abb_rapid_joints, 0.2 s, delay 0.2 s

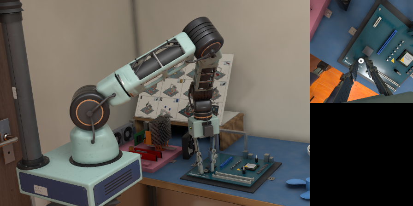R joints 50 61 53 107 113 -49 -12, 495 -89 25, 0 0 -100, 77 -64 0, 27. Torso joints 388. Base. Camera -940 -894 726, 79 55 -27, 55 -83 -8
MoveAbsJ [50.5,61.1,52.7,107.2,113.3,-49.3,-12.0], vmax, fine, tool0;
g_MoveTo 27.0;
Set_torso [388.3];
Set_base [0.0,0.0,0.0];

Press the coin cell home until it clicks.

MoveAbsJ [50.4,60.6,53.4,107.0,114.2,-50.1,-12.3], vmax, fine, tool0;
Set_base [0.3,0.0,0.0];
